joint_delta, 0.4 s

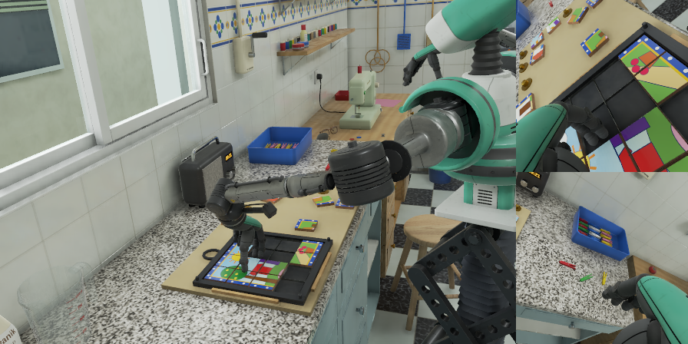R joints 93 99 -45 144 -80 91 -133, 295 -280 332, 0 -1 -100, 100 0 0, 96, tips 15 -12 123, 21 106 124, 4 106 125, -13 107 122, -28 104 102. L joints 79 92 -94 89 124 -65 -85, 371 477 37, -3 10 -100, -35 93 10, 63, tips 15 -8 124, 24 -85 125, 6 -86 125, -10 -42 63, -22 -40 57. Torso joints 317. Base. Camera -341 1153 638, 66 -67 -36, -73 -68 -8

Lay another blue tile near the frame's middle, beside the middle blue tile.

R500500500500500499499500 L513501523518490478536501t500500500i500500500m500500500r500500502l500500501 B500500500
